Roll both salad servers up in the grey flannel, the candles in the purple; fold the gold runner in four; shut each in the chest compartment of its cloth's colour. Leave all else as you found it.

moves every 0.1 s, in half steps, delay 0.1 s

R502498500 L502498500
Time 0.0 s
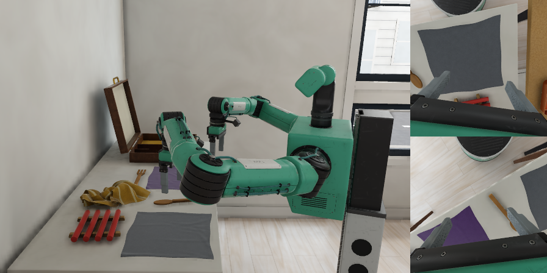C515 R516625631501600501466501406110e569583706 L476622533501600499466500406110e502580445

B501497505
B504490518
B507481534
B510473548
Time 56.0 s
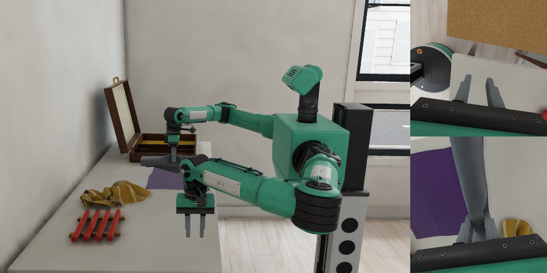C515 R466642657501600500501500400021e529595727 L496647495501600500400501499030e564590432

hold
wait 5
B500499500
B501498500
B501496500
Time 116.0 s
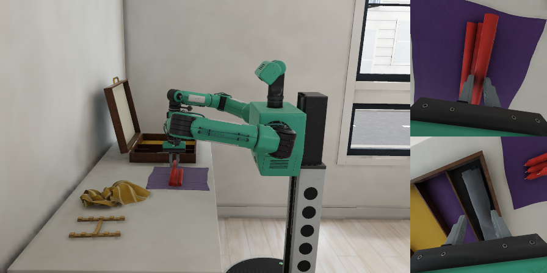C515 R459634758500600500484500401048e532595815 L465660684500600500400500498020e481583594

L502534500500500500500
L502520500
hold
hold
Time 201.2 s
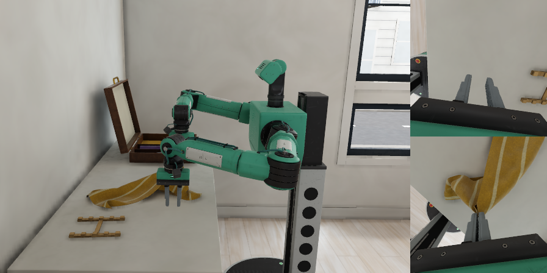C515 R476637648500600500412500548002e481581742 L475644543499600500400499499028e560595503

hold
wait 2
L480494515e473488506
L458490531500502500500e446478515
L436488545500504500500
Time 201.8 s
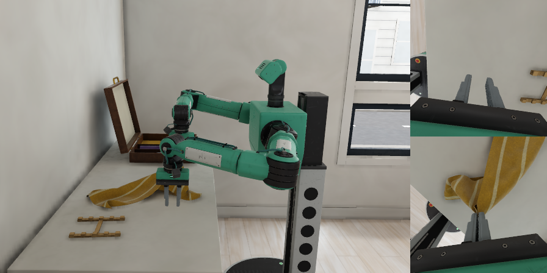C515 R476637648500600500412500548002e481581742 L473644544499600500400499499028e557594503

L421488553498506500500
L416490560498506500500
L417494562500506500500
L418494560500506500500e409480551
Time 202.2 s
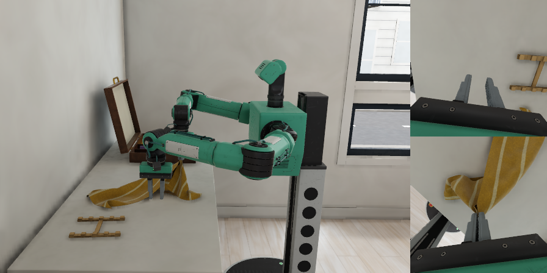C515 R476637648500600500412500548002e481581742 L457642554500600499400500503028e539589510

L420496559500506500500e410484557
L421498563500506502500e414490560
L419504565500508502500e415496566
L419506565498508502500e418500572
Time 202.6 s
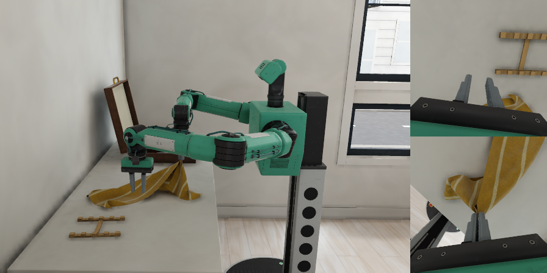C515 R476637648500600500412500548002e481581742 L438642567501600500400501508028e519585522

L419512565498506502500e421504577
L422516567500506502500e426512581
L427520564500506502500e434514581
L438524556500504502500
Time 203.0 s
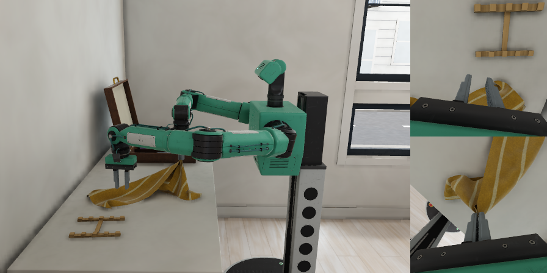C515 R476637648500600500412500548002e481581742 L420645582501600500401501513028e502586538

L449524549498504502500
L463524536
L477522524500500502500
L490514512
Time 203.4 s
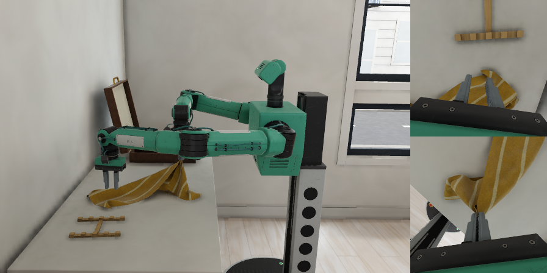C515 R476637648500600500412500548002e481581742 L408651593501600499401501516028e492589552

hold
L502498502
hold
hold
L499506506500500500504
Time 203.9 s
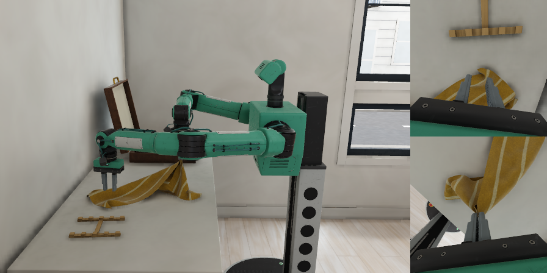C515 R476637648500600500412500548002e481581742 L406653594500600500401500515028e491591554

L496514513500500500507
L493522519
L491528522498500500504
L491532520
